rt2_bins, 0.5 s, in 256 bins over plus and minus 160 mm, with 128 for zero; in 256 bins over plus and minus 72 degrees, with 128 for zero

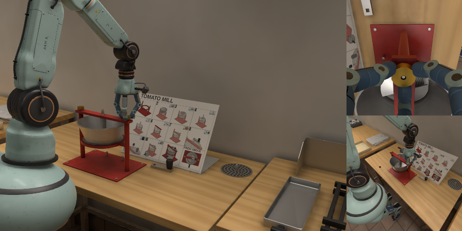R 330 -80 242, 0 0 -100, -86 51 0, 22, tips 0 -19 146, 15 10 146, -17 10 146. Base. Camera -696 -895 616, 83 49 -27, 51 -86 3

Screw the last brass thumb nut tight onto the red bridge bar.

0 129 129 127 128 128 66 242 128 130 127 126 127 126 130 126 126 128 128 128
